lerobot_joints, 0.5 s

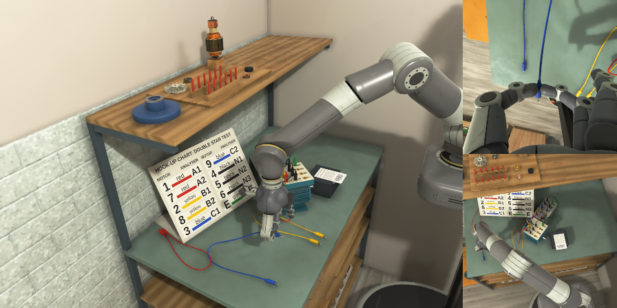R joints -54 47 -18 85 7 61 91, 518 439 142, -5 8 -100, 15 -99 -8, 3, tips 0 -16 158, 30 103 172, 0 11 160, -30 112 167. Torso joints 849. Base. Camera 160 1200 910, 47 -73 -49, -86 -51 -6
{"j1.pos": -53.9, "j2.pos": 46.7, "j3.pos": -18.4, "j4.pos": 84.6, "j5.pos": 7.3, "j6.pos": 60.9, "j7.pos": 91.1, "grip.pos": 2, "thumb_x.pos": 0.0, "thumb_y.pos": -15.7, "thumb_z.pos": 158.0, "index_x.pos": 30.3, "index_y.pos": 103.2, "index_z.pos": 171.7, "middle_x.pos": 0.0, "middle_y.pos": 11.0, "middle_z.pos": 160.3, "ring_x.pos": -30.3, "ring_y.pos": 111.5, "ring_z.pos": 167.3, "t1.pos": 849.1, "forward.pos": 0.0, "left.pos": 0.0, "turn_left.pos": 0.0}

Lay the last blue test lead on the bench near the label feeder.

{"j1.pos": -45.6, "j2.pos": 30.8, "j3.pos": -14.6, "j4.pos": 93.3, "j5.pos": 8.0, "j6.pos": 68.8, "j7.pos": 75.9, "grip.pos": 0, "thumb_x.pos": 0.0, "thumb_y.pos": -0.8, "thumb_z.pos": 148.6, "index_x.pos": 30.3, "index_y.pos": 98.4, "index_z.pos": 174.3, "middle_x.pos": 0.0, "middle_y.pos": -13.1, "middle_z.pos": 144.0, "ring_x.pos": -30.3, "ring_y.pos": 101.6, "ring_z.pos": 172.9, "t1.pos": 849.1, "forward.pos": 0.0, "left.pos": 0.0, "turn_left.pos": 0.0}
